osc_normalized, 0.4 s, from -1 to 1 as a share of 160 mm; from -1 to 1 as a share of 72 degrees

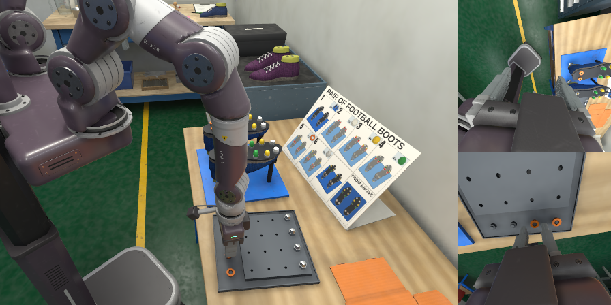R 200 -449 55, 0 0 -100, -57 -82 0, 30. L 370 137 391, 0 0 -100, 57 -82 0, 94. Base. Camera -140 -749 724, 58 53 -62, 69 -72 3

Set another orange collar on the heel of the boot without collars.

[0.001, 0.001, -0.087, 0.000, 0.000, 0.000, 0.37, 0.000, 0.000, 0.000, 0.000, 0.000, 0.000, -1.00, 0.000, 0.000, 0.000]
